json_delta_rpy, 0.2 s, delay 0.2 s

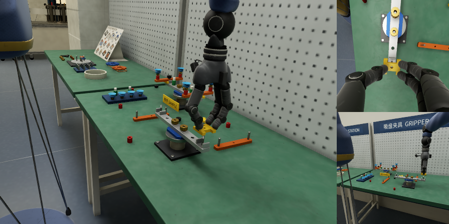R 572 -540 160, 0 -1 -100, 100 3 0, 24, tips 0 -24 177, 15 23 178, -15 22 179. Base. Camera 152 -1046 446, 46 80 -38, 88 -48 6

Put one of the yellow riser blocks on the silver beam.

{"arm": {"position": {"x": -0.1, "y": -0.2, "z": -6.9}, "grip": 0.06}}
